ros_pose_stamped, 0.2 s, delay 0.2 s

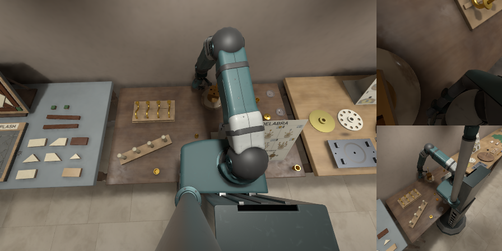R 611 70 52, 29 -56 -78, -5 80 -59, 0, tips 16 42 124, 24 50 125, 6 49 125. Base. Head 0 69. Camera -4 173 898, 36 0 -93, 0 -100 0
pose: {position: {x: 0.6108, y: 0.0699, z: 0.0520}, orientation: {x: -0.071, y: 0.940, z: -0.306, w: 0.129}}
gripper: {position: 0.0000}
thumb: {thumb_x: 0.0156, thumb_y: 0.0418, thumb_z: 0.1239}
index: {index_x: 0.0239, index_y: 0.0505, index_z: 0.1255}
middle: {middle_x: 0.0060, middle_y: 0.0495, middle_z: 0.1246}
base: {forward: 0.0000, left: 0.0000, turn_left: 0.000}
head: {pan: 0.000, tilt: 1.200}

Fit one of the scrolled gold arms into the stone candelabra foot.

pose: {position: {x: 0.6005, y: 0.0617, z: 0.0248}, orientation: {x: -0.067, y: 0.941, z: -0.307, w: 0.127}}
thumb: {thumb_x: 0.0156, thumb_y: 0.0432, thumb_z: 0.1232}
index: {index_x: 0.0235, index_y: 0.0486, index_z: 0.1256}
middle: {middle_x: 0.0060, middle_y: 0.0485, middle_z: 0.1240}
base: {forward: -0.0001, left: 0.0000, turn_left: 0.000}
head: {pan: 0.000, tilt: 1.198}
